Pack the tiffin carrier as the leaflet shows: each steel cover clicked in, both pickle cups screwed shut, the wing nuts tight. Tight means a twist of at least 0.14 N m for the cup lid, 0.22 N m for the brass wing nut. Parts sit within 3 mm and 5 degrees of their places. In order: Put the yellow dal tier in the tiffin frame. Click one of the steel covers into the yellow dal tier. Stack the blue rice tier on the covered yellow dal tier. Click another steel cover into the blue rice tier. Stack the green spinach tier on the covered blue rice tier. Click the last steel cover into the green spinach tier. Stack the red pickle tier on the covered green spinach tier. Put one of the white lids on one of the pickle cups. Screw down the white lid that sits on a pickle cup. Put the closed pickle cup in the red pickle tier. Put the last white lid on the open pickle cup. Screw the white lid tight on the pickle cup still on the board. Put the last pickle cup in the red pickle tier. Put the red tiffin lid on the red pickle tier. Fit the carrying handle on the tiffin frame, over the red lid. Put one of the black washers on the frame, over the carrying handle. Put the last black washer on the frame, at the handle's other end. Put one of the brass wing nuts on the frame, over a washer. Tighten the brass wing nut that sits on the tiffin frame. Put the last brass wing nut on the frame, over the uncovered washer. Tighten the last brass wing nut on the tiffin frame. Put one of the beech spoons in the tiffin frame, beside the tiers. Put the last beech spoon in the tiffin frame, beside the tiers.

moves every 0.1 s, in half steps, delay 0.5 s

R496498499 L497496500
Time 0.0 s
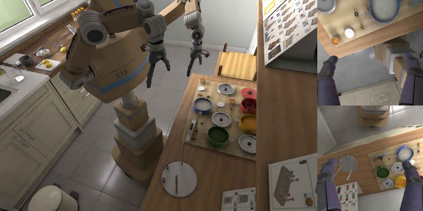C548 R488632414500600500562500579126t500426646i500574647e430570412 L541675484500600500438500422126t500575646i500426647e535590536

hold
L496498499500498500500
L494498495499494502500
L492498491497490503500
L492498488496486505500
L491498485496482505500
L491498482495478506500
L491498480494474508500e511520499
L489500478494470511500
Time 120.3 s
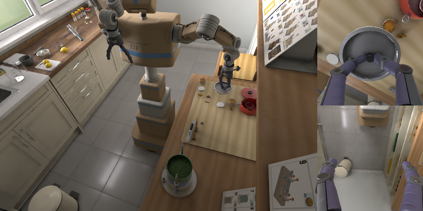C548 R430642471500600500595500469126t500426646i500574647e406577527 L588703470500600500534500406012t500514645i500486646e548599464

L450428428500504500500
L452430432
L459440443
L472458462
L487476481
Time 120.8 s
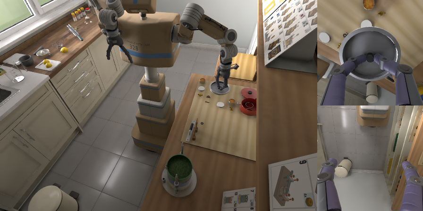C548 R430642471500600500595500469126t500426646i500574647e407578527 L575685449500600500532500405012t500514645i500486646e529588470

L495490496
hold
hold
hold
hold
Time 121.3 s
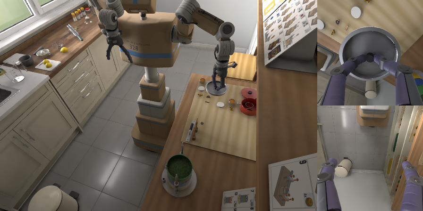C548 R430642471500600500595500469126t500426646i500574647e407578527 L565670434501600501531500405012t500514645i500486646e525583475

hold
B504499500
B508498500
B513498500
B517497500
B521496500
B524495500
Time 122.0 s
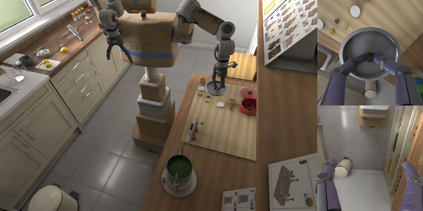C548 R430642471500600500595500469126t500426646i500574647e406578527 L565670434500600500531500405012t500514645i500486646e525583475

B528494500
B532493500
B535493500
B539492500
B540492500
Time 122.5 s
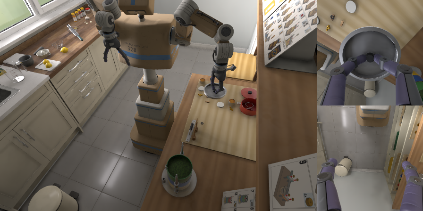C548 R427642465500600500595500469126t500426646i500574647e403578520 L561670427500600500531500405012t500514645i500486646e521583468

B544491500
B544491500
B546490500
B548490500
B549490500
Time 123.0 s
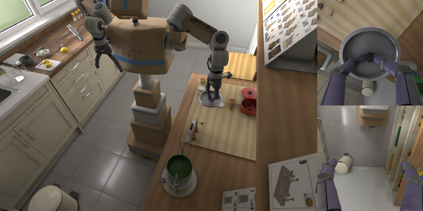C548 R418642449500600500595500468126t500426646i500574647e394578505 L552670412500600500531500405012t500514645i500486646e513583453

B548490500
B548490500
B548490499
B546491499
B545491500
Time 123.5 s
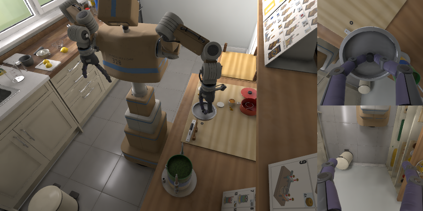C548 R406642428500600500595500469126t500426646i500574647e382578484 L540670391500600500531500405012t500514645i500486646e500583432

B544491500
B541492500
B539492500
B536493500
B532494500
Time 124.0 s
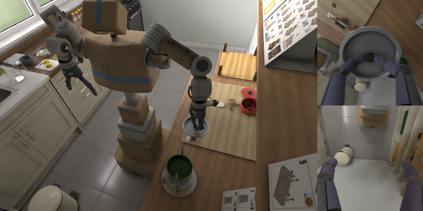C548 R393642406500600500595500468126t500426646i500574647e369577462 L527670369500600500531500405012t500514645i500486646e487583410

B529494500
B525494500
B522495500
B518497500
B513498500
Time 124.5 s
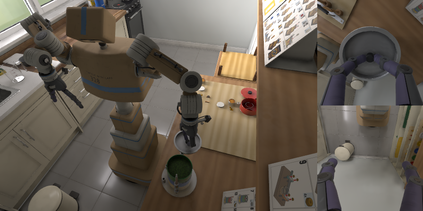C548 R382642387500600500595500468126t500426646i500574647e358577443 L516670349500600500531500405012t500514645i500486646e476583390

B508498500
B505499500
hold
hold
hold
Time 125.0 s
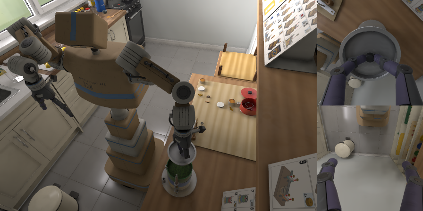C548 R375642375500600500595500468126t500426646i500574647e351577432 L509670338501600500531500405012t500514645i500486646e470583379

L496524502
L493552502
L495576503499500502500
L496588505
L499576504
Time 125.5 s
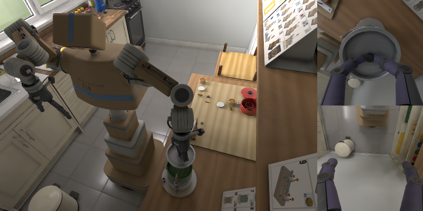C548 R374642373500600500595500468126t500426646i500574647e350577429 L508670336500600500531500405012t500514645i500486646e469583377

L499552504
L496536505
L497526503
L499512504
hold
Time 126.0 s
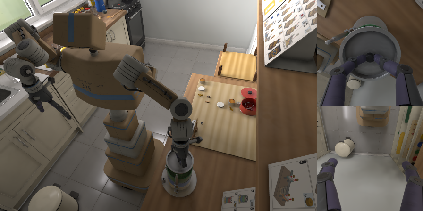C548 R374642373500600500595500468126t500426646i500574647e350578429 L507686336499600500531500405012t500514645i500486646e468591370

hold
L499496502
hold
hold
L497500503
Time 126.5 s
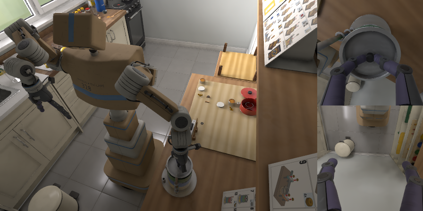C548 R374642373500600500595500468126t500426646i500574647e350577429 L507696336500600500531500405012t500514645i500486646e468597365

L497502503
L497504503
L500504503
L500506503
L499508502
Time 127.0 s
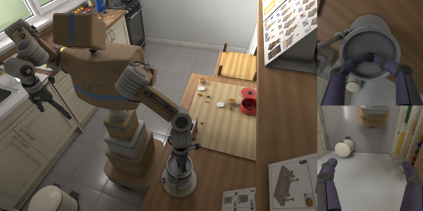C548 R374642373500600500595500468126t500426646i500574647e350577429 L508696336500600500531500405012t500514645i500486646e468597365

L497508503
L497506503
L499504504
L497502503
L497504503
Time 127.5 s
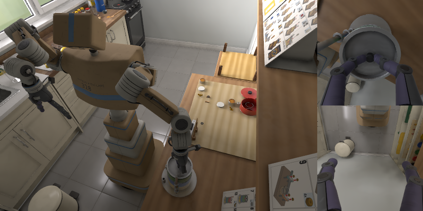C548 R374642373500600500595500468126t500426646i500574647e350577429 L508699336500600500531500405012t500514645i500486646e468598364

L497506503
L497508503
L497510503
L497514503
L497516503
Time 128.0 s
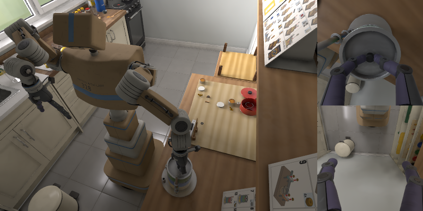C548 R374642373500600500595500468126t500426646i500574647e350577429 L507700336500600500531500405012t500514645i500486646e468599363

L499518504
L497518503
hold
L499498502500500500500
hold
hold
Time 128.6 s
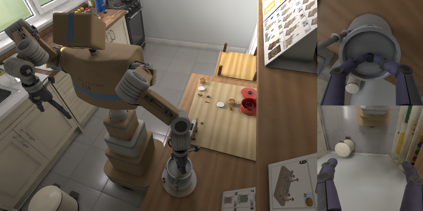C548 R374642374500600500595500468126t500426646i500574647e351578429 L508701336500600499531499405012t500514645i500485646e469600363

L499498504500500500500
hold
hold
L497500503t500492497i500513495
Lt500498499i500503499
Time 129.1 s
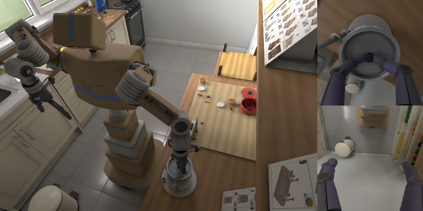C548 R374642373500600500595500468126t500426646i500574647e351578429 L508701336500600499531499405012t500514645i500485646e468600363

Lt500502500i500499500
Lt500504500i500496500
Lt500507500i500494500
Lt500509501i500492501
Lt500509501i500491501
Lt500509502i500491502
L499492504i500492502
L499474504
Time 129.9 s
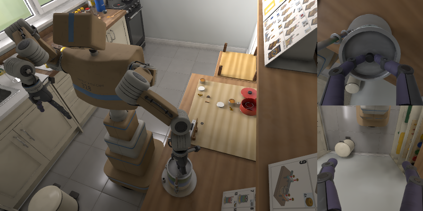C548 R374642373500600500595500468126t500426646i500574647e350578429 L508701336500600499531499405016t500516645i500484645e468600363

L497452503t500497499i500504499
L497428503t500490497i500514496
L496414505t500498499i500502499
L497408503t500495499i500507498
L500418503503500500500t500503502i500495502
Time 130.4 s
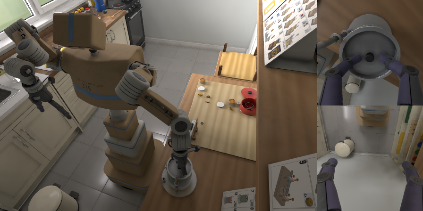C548 R374642373500600500595500468126t500426646i500574647e350578429 L508700336500600500531500405036t500527646i500474647e468599363

L500436503
L500460503t500503501
L497478503
hold
hold
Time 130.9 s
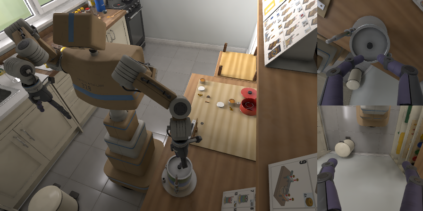C548 R374642373500600500595500468126t500426646i500574647e350577429 L507680336500600499531499405023t500521645i500481645e466590371

hold
hold
L517490511500490500500t500502500i500497500
L538484520499480502500t500514500i500485500
L564488532499470502500t500526500i500474500
L585494541500464500500t500535500i500465500
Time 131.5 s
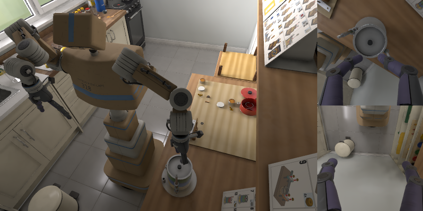C548 R374642373500600500595500468126t500426646i500574647e350578429 L507673336500600500531500405030t500524646i500477646e467585375

L594496546501460498500t500538500i500461500
L593496545500460497500
L590496545498460499500i500483499
L590498545500460500500t500505499
L588506544501462498500
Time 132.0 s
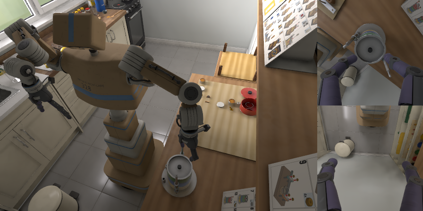C548 R374642373500600500595500468126t500426646i500574647e350578429 L518672340499600500547500411064t500541646i500461647e473584376

L585520541500462497500
L566550533500460497500e561528504
L543576523498460499500
L532592518498460499500t500499500
L530594517500460497500
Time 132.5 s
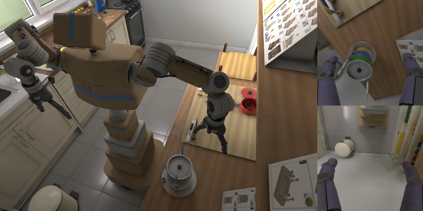C548 R374642373500600500595500468126t500426646i500574647e350578429 L542672351499600500575501434126t500574646i500426647e491584379

L532594518501460498500
L532594518500460500500
L534594518498462499500
L538586520498462496500
L557560528500460497500
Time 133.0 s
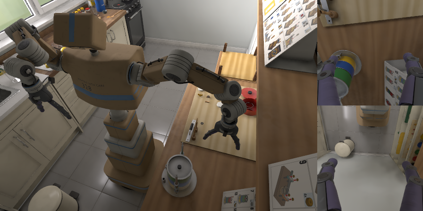C548 R374642373500600500595500468126t500426646i500574647e350578429 L557690358499600500594501465126t500575646i500426647e507592379

L575530535498460499500
L587512543498460499500
L587502543498464499500
L573500537498470499500
L551500526500478497500
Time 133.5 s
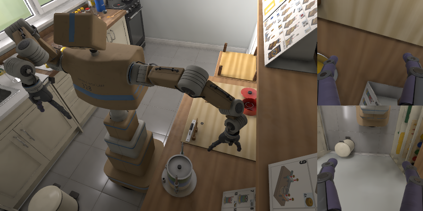C548 R374642373500600500595500468126t500426646i500574647e350578429 L568714362500600501600500501126t500574646i500426647e521609378

L526496516500488497500
hold
L497496503
hold
hold
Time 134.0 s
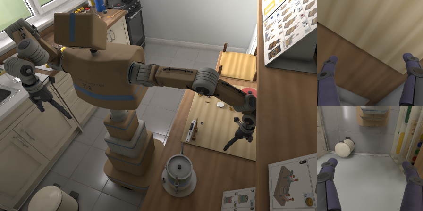C548 R374642374500600500595500468126t500426646i500574647e350578429 L589718372499600500595501533126t500574646i500426647e536622391

hold
hold
hold
L495494503
hold
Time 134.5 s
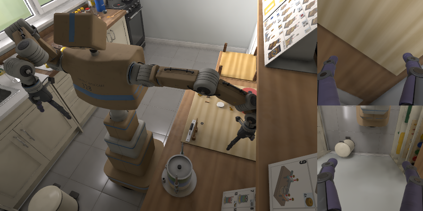C548 R374642373500600500595500468126t500426646i500574647e350578429 L591718372500600500593500536126t500574646i500426647e537624394

L496496505
hold
hold
B498500500
B490502500
B480504499
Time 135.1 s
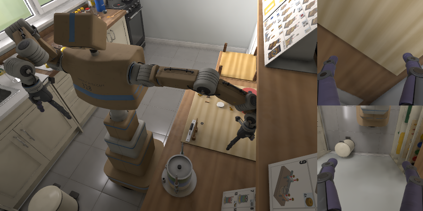C548 R374642373500600500595500468126t500426646i500574647e350578429 L591718373500600500593500536126t500574646i500426647e537624393

B470505499
B459507499
B450509499
B445510499
B438511499
B434512498
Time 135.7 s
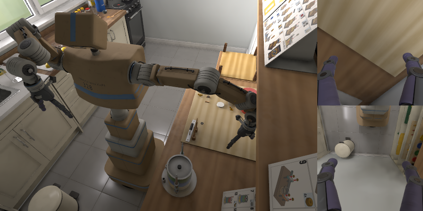C548 R376642376500600500595500468126t500426646i500574647e352577433 L592718376500600500593500536126t500574646i500426647e539624397

B432512498
B433512499
B435512499
B437511499
B444510499
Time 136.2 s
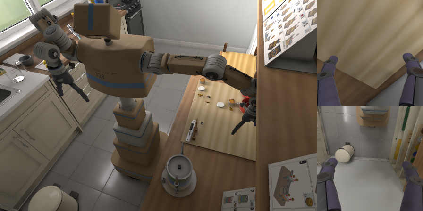C548 R389642401500600500595500468126t500426646i500574647e365577457 L605718399500600500594500535126t500574646i500426647e552624420

B449509499
B458508499
B468506499
B479504499
B488502500
